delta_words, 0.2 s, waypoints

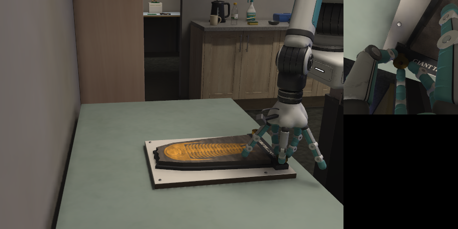R 297 430 888, 0 100 0, 35 0 94, 28, tips 0 -22 147, 94 -30 144, 12 18 147, -12 18 146, -97 -32 142. Base. Camera 1332, 0 34 94, 100 -1 0

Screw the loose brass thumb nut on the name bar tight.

R up 1 ccw 13 open 1t500501500i500500500m501499500r499501500l498500500 B500500500
